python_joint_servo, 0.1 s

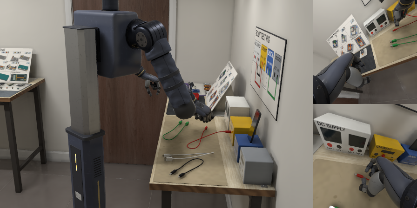R joints 13 24 -43 99 -14 -88 118, 499 -203 50, 32 15 -94, 38 -92 -2, 9, tips 17 30 106, 18 64 108, 6 43 74, -10 40 66, -21 39 60. L joints 42 56 -73 110 40 -34 25, 487 159 132, 10 -9 -99, -76 64 -14, 13, tips 15 -27 124, 15 -66 125, 6 -43 74, -10 -40 66, -22 -39 60. Torso joints 837. Base. Camera -898 -1190 685, 69 66 -30, 69 -72 1
right.servo_j([0.220, 0.419, -0.756, 1.727, -0.250, -1.534, 2.060])
right.gripper.move(0.009)
right.move_thumb(0.017, 0.030, 0.106)
right.move_index(0.018, 0.064, 0.108)
right.move_middle(0.006, 0.043, 0.074)
right.move_ring(-0.010, 0.040, 0.066)
right.move_little(-0.021, 0.039, 0.060)
left.servo_j([0.731, 0.978, -1.272, 1.928, 0.692, -0.599, 0.436])
left.gripper.move(0.013)
left.move_thumb(0.015, -0.027, 0.124)
left.move_index(0.015, -0.066, 0.125)
left.move_middle(0.006, -0.043, 0.074)
left.move_ring(-0.010, -0.040, 0.066)
left.move_little(-0.022, -0.039, 0.060)
torso.move(0.837)
base.move(0.000, 0.000, 0.000)

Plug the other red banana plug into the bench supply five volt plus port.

right.servo_j([0.216, 0.422, -0.782, 1.698, -0.273, -1.484, 2.066])
right.gripper.move(0.010)
right.move_thumb(0.018, 0.029, 0.106)
right.move_index(0.018, 0.064, 0.107)
right.move_middle(0.006, 0.044, 0.073)
left.servo_j([0.732, 0.978, -1.272, 1.929, 0.692, -0.599, 0.436])
left.move_thumb(0.014, -0.027, 0.124)
left.move_middle(0.006, -0.043, 0.075)
left.move_ring(-0.010, -0.041, 0.067)
left.move_little(-0.021, -0.039, 0.060)
